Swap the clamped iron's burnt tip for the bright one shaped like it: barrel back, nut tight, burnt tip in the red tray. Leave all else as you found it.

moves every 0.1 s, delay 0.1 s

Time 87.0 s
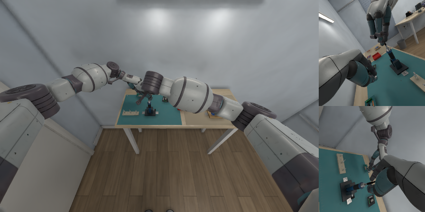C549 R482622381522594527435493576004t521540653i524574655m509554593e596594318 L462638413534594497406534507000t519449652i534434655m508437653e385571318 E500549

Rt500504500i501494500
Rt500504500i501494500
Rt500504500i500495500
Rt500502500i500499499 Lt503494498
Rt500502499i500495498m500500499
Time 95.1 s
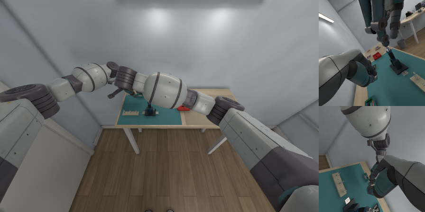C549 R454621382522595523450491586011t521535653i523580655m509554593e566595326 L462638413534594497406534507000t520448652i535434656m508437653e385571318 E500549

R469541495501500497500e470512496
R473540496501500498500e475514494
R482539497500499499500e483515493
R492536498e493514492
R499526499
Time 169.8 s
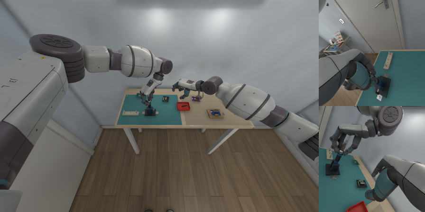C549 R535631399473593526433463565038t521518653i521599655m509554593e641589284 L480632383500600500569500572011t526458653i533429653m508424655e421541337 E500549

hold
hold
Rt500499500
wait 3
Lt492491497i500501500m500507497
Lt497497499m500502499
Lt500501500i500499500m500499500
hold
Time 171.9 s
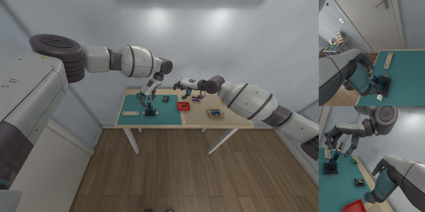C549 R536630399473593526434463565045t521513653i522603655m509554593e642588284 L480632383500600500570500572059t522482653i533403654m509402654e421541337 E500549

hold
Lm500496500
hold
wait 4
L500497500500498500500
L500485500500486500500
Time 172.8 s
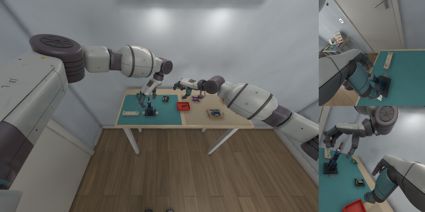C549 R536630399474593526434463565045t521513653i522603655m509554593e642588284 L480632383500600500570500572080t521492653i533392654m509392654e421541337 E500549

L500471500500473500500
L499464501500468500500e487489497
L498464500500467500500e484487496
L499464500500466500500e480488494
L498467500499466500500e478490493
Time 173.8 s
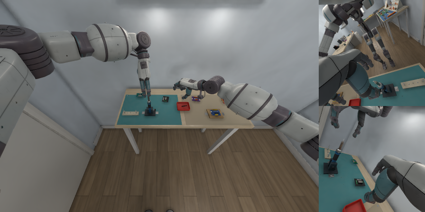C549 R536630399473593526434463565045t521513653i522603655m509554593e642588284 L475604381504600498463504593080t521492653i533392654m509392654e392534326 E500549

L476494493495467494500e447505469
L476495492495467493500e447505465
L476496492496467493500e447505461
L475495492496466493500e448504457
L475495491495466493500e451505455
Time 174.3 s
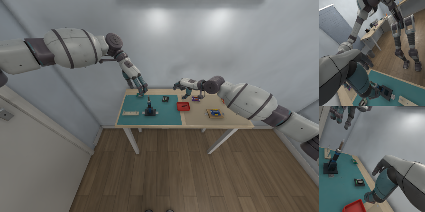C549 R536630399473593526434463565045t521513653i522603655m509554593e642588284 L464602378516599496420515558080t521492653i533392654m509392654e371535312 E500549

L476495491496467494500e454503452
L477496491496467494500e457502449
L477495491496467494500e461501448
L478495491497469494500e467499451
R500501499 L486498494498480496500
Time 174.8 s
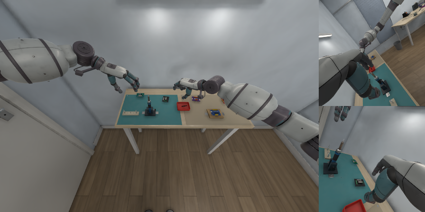C549 R536630399473593526434463565046t521513653i522603655m509554593e642588284 L450599373528596503404528494080t521492653i533392654m509392654e344536281 E500549

L495499498
hold
hold
hold
hold
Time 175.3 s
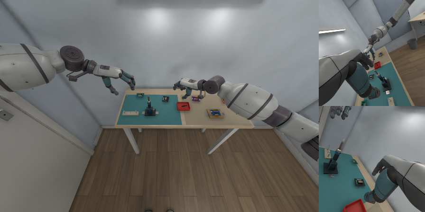C549 R536630399473593526434463565046t521513653i522603655m509554593e642588283 L448598372530595505406530482080t521492653i533392654m509392654e342535278 E500549

hold
hold
hold
hold
L501500500
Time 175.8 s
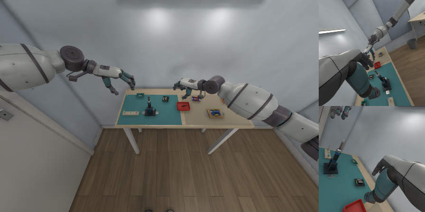C549 R536630399474593526434463565046t521513653i522603655m509554593e642588284 L448598372530595506406531482080t521492653i533392654m509392654e342535278 E500549

L501501501
hold
hold
hold
L521503506499498505500t500495500i500504500m500503500
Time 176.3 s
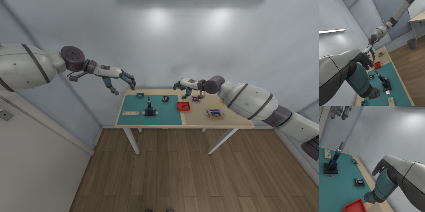C549 R536630399474593526434463565046t521513653i522603655m509554593e642588284 L448598372530595505406531482080t521492653i533392654m509392654e343536279 E500549

L541507512498497510500t500491500i500508500m500507500e527479539
L552509516497497513500t500488500i500510500m500510500e536469547
L551509517497497514500t500489500i500511500m500511500e542469548
L549509515498497513500t500490500i500511500m500511500e547467546
L545510513498496512500t500491500i500511500m500510500
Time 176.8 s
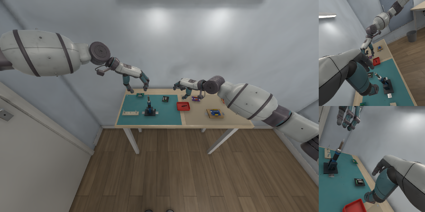C549 R536631399474593526434463565046t521513653i522603655m509554593e642588283 L472603380509600501403508476051t522478653i533407654m509406654e362522302 E500549

L531516509499497509500t500492500i500504500m500505500
L516525504500499505500t500498500i500504500m500505500
L505529501t500498500i500503500m500504500e510508510
L500528501t500501500i500501500m500501500e506511507
L500529500t500494499i500503499m500502499e503513505
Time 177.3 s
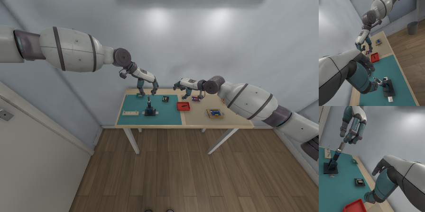C549 R536630399474593526434463565046t521513653i522603655m509554593e642588284 L481616383499600500404499473037t522471653i533414654m509414654e374520313 E500549

L500529499t500498500i500501500m500501500
L501529499t500497500i500501500m500502500
L500525500t500492499i500504500m500505499
L500521500t500501500i500500501m500499500e502511503
L500516500m500498501e503506503
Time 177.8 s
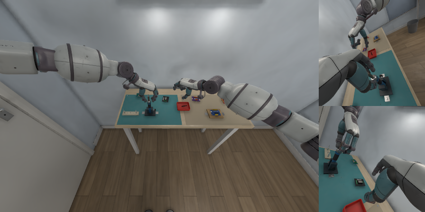C549 R536630399474593526434463565046t521513653i522603655m509554593e642588284 L481630383500600500404500473027t522465652i533417654m509417654e375528315 E500549

L500509499i500498500
hold
hold
hold
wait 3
L500499500
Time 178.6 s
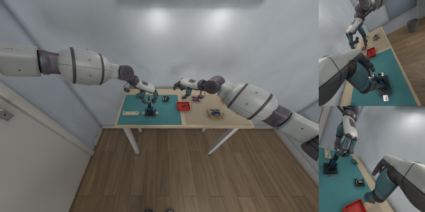C549 R536630399474593526434463565046t521513653i522603655m509554593e642588284 L480632383500600500404500473034t522469653i533415654m509415655e376529315 E500549

hold
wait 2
Lt500497500i500503500m500504499
Lt500495500i500504500m500506499
Li500504500m500505500
Lt500496500i500505500m500504500
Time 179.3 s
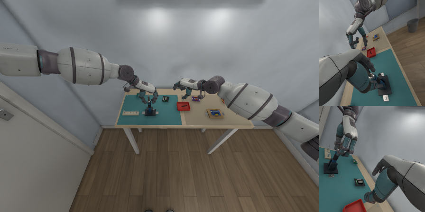C549 R536630399474593526434463565046t521513653i522603655m509554593e642588284 L480632383500600500404500473027t522466653i533418654m509419654e376529315 E500549

Li500504500m500504500
Lt500497500i500505500m500505500
Lt500502500i500505500m500504500
Li500505500m500505500
Li500501500m500505500
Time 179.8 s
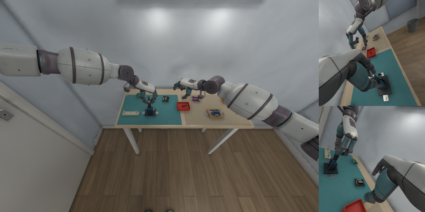C549 R536630399474593526434463565046t521513653i522603655m509554593e642588284 L480632383500600500404500473019t522465653i534425655m509426654e376529315 E500549

Lt499500500i500501500m501500500
Lt500493499i499504499m500502499
Lt501486497i499507498m499505497
Lt501485496i499508497m499506497
Lt501490498i499506498m499505498
L500500500500507500500t501489498i499507498m500506498
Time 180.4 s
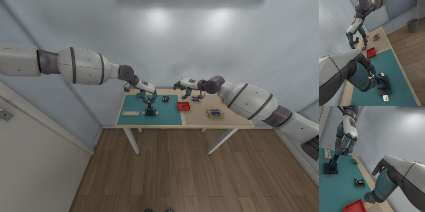C549 R536630399473593526434463565046t521513653i522603655m509554593e642588284 L481632383500600500404500473015t522462653i534427655m509428654e376529315 E500549

L499500500500521500500
L499500501500531499500t500489497e507532507
L499501501499538499500
L500501500499546500500t498488496i498510497m500506497e531523520
L499501499500551500500t497490497
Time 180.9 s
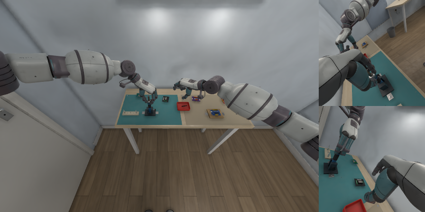C549 R536630399474593526434463565046t521513653i522603655m509554593e643588284 L481632383501600500401500515014t524461653i534425655m509429654e379541318 E500549

L499500499500553501500t496490497i498512496m500504498e548510526
L498500499500554501500t498488496i497514495e553503526
L497501499500554501500t499486496i497515495
L496501499501554502500i497516494e549496519
L495501500501554502500i498515495m500498501e544490515
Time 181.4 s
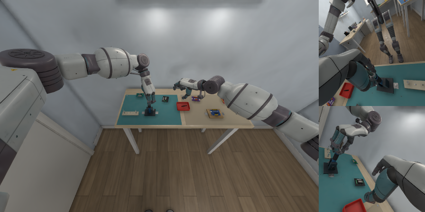C549 R536630399473593526434463565046t521513653i522603655m509554593e642588284 L481632383502600500467501594010t522460652i534423656m508435651e407547333 E500549

L495501501500544502500m501496502e533491510
L494500501501522502500i498514495
L494501502501506502500i498516495m501495502
L494501502501501502500i497518494m501494503
hold
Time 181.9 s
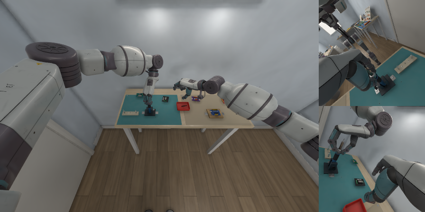C549 R536630399473593526434463565046t521513653i522603655m509554593e642588284 L482632383501600499516501599009t522459652i535423656m508436651e416545336 E500549

Lt499493498i498510497m500497501
Lt500499500i500501500m500499500
Lt500501500i500499500
hold
Lt500501500i500499500m500498501
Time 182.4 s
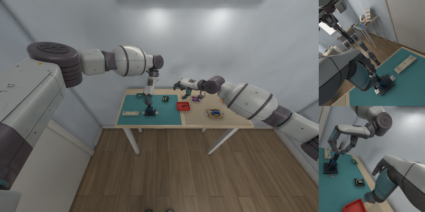C549 R536630399473593526434463565046t521513653i522603655m509554593e642588284 L482632383501600499517501599012t523461653i535421656m508436651e416545336 E500549

Lt500501500m500497501
Lt500504500i500496500m501493501
Lt499509500i499492498m501481502
Lt499511500i499489498m502473503
Lt499512500i499491499m502468503
Lt500512500i500492500m501483501
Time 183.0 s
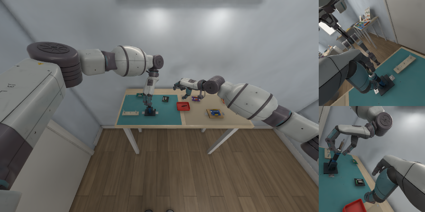C549 R536630399473593526434463565046t521513653i522603655m509554593e642588284 L481632383500600499516501599038t521471653i534411654m509414653e416545335 E500549

Lt500512501i500492501m500492501
Lt500512500i500491500m499495501
Lt500511500i500490500m500493501
Lt500511500i500490500m500491500
L499500500t500506500
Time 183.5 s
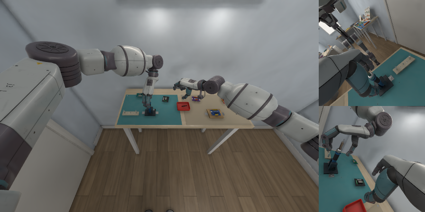C549 R536630399473593526434463565046t521513653i522603655m509554593e642588284 L480632383500600500516500599072t521489653i534397655m509396655e416545335 E500549

Lt500502500
Lt500499500
hold
hold
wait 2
L500493500500495500500
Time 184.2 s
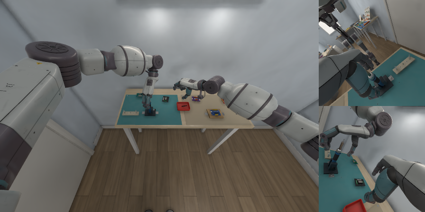C549 R536630399473593526434463565046t521513653i522603655m509554593e642588284 L480632383500600500516500599080t521493653i534392655m509392654e416545335 E500549

L500477500500484500500
L500465501500476500500e479484494
L499461500500473500500e477480493
L498461499500472500500
L496462499499471499500
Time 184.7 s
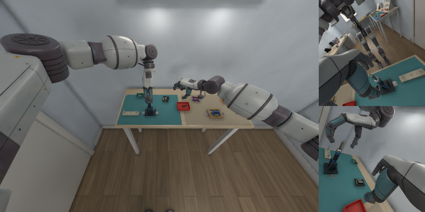C549 R536630399473593526434463565046t521513653i522603655m509554593e642588284 L480615383499600501475499597080t521493653i534392655m509392654e406537332 E500549

L491467498498469498500e461487483
L484474496497467496500e452491477
L476482493497466493500e443497470
L470490490496466492500e438503463
L467492490496466491500e438505458
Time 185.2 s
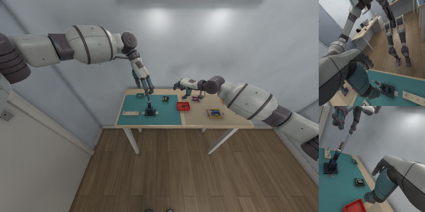C549 R536630399473593526434463565046t521513653i522603655m509554593e642588284 L471603380508600498424507565080t521493653i534392655m509392654e380533319 E500549

L468494490496466491500e440506453
L468493489496467491500e443506449
L468494488496467491500e448505447
L468494488496466491500e452504444
L469493489497466491500e456503441
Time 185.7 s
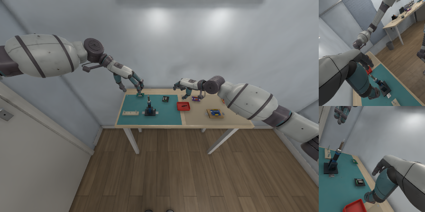C549 R536630399473593526434463565046t521513653i522603655m509554593e642588284 L455599375524597501403524507080t521493653i534392655m509392654e351535291 E500549

L474495490497473492500e467503451
L487498494499486495500
L497500499
hold
hold
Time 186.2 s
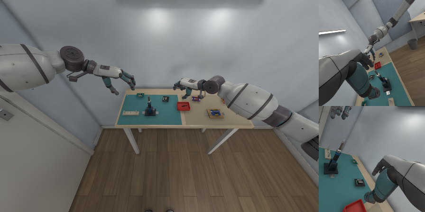C549 R536630399473593526434463565046t521513653i522603655m509554593e642588284 L448598372531595506407531483080t521493653i534392655m509392654e342536278 E500549

hold
hold
hold
hold
hold
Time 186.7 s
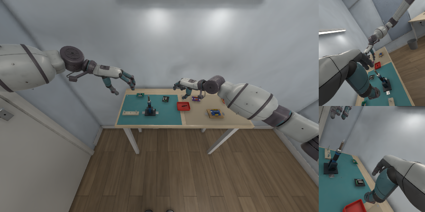C549 R536630399474593526434463565046t521513653i522603655m509554593e643588284 L448598372531595506407531483080t521493653i534392655m509392654e342536278 E500549

hold
hold
hold
hold
hold
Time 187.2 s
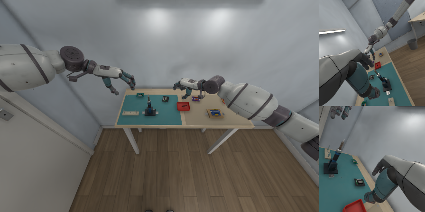C549 R536630399474593526434463565046t521513653i522603655m509554593e642588284 L448598372531595506407531483080t521493653i534392655m509392654e342536278 E500549

hold
hold
hold
hold
hold
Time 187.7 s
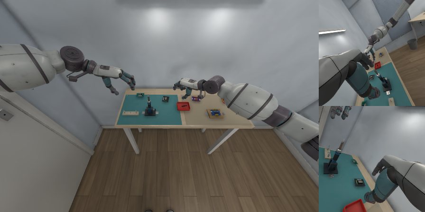C549 R536630399473593526434463565046t521513653i522603655m509554593e642588284 L448598372531595506407531483080t521493653i534392655m509392654e342536278 E500549

done
